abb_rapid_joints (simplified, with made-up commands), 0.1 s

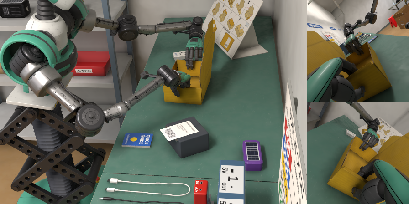R joints 57 24 -52 88 78 -58 -37, 536 46 49, 7 24 -97, 21 95 25, 5, tips 15 38 123, 23 57 124, 7 59 123, -10 43 57, -22 42 51. L joints 65 29 -18 33 95 -106 -101, 571 276 50, -2 -47 -88, 7 88 -47, 13, tips 17 -34 123, 23 -62 125, 6 -63 125, -11 -46 60, -22 -42 50. Torso joints 202. Base. Camera 707 -1509 982, -15 84 -53, 99 13 -8
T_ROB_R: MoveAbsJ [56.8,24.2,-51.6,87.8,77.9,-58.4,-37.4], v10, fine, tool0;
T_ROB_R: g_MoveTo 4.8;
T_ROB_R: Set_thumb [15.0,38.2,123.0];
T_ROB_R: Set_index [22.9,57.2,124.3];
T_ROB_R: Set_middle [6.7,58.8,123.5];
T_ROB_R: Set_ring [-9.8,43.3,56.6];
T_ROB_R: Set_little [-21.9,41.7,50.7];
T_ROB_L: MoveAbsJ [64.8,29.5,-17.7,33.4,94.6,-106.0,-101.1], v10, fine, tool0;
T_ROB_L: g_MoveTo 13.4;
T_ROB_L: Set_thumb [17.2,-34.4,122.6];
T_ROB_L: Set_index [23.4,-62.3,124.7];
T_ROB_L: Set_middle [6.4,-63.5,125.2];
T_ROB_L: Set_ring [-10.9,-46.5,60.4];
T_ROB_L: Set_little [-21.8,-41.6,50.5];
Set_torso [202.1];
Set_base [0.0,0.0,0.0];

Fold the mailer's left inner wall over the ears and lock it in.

T_ROB_R: MoveAbsJ [56.9,23.9,-51.6,87.1,78.2,-58.6,-37.7], v50, fine, tool0;
T_ROB_R: g_MoveTo 0.0;
T_ROB_R: Set_thumb [18.1,56.1,116.0];
T_ROB_R: Set_index [21.0,46.1,120.3];
T_ROB_R: Set_middle [5.7,48.7,118.4];
T_ROB_R: Set_ring [-9.9,43.0,56.9];
T_ROB_R: Set_little [-21.2,41.0,51.6];
T_ROB_L: MoveAbsJ [65.2,28.2,-18.7,30.3,93.2,-104.7,-102.6], v150, fine, tool0;
T_ROB_L: g_MoveTo 0.0;
T_ROB_L: Set_thumb [15.2,-37.5,122.6];
T_ROB_L: Set_index [23.3,-61.7,124.4];
T_ROB_L: Set_middle [6.4,-60.5,124.2];
T_ROB_L: Set_ring [-9.9,-43.5,60.4];
T_ROB_L: Set_little [-20.8,-40.6,52.5];
Set_torso [201.0];
Set_base [0.0,-0.1,0.0];
